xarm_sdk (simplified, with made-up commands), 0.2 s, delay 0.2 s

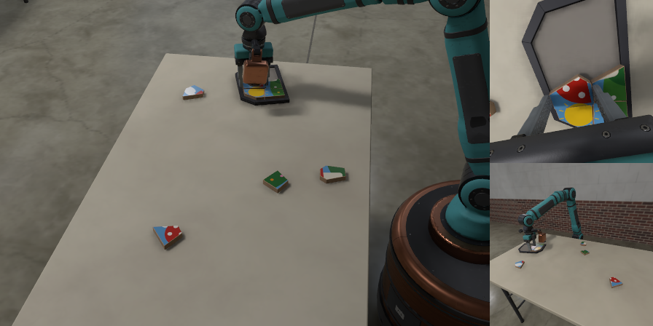R 785 -21 817, 0 0 -100, -89 -46 0, 67. Camera 210 1462 1777, 30 -72 -63, -93 -37 -1
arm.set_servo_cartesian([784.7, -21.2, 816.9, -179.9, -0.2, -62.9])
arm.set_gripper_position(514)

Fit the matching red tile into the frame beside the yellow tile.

arm.set_servo_cartesian([784.8, -20.7, 816.5, -179.9, -0.2, -62.9])
arm.set_gripper_position(630)
